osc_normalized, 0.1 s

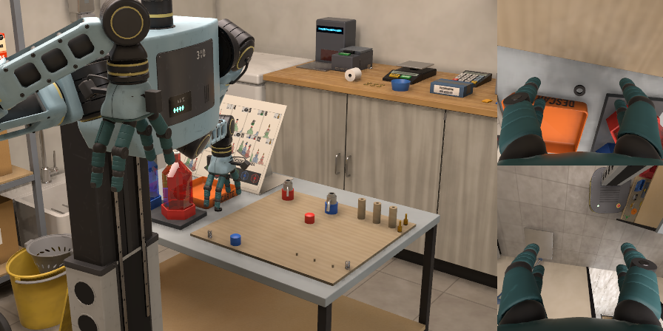R 240 -340 485, 0 0 -100, 0 100 0, 112, tips 19 -66 131, 19 66 131, -19 66 131, -19 -66 131. L -146 549 49, 0 0 -100, 0 -100 0, 112, tips 18 64 132, 19 -64 132, -19 -63 132, -19 63 131. Base. Camera 880 -1137 839, -46 82 -33, 88 48 -1

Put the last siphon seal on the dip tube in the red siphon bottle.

[0.000, 0.000, 0.000, 0.000, 0.000, 0.000, -1.00, 0.000, 0.000, 0.000, 0.000, 0.000, 0.000, 0.000, 0.000, 0.000, 0.000, 0.000, 0.000, 0.000, 0.000, 0.000, 0.000, 0.000, 0.000, -0.63, 0.000, -0.014, 0.001, 0.000, 0.008, 0.001, 0.000, 0.010, 0.001, 0.000, -0.010, -0.002, 0.000, 0.000, 0.000]
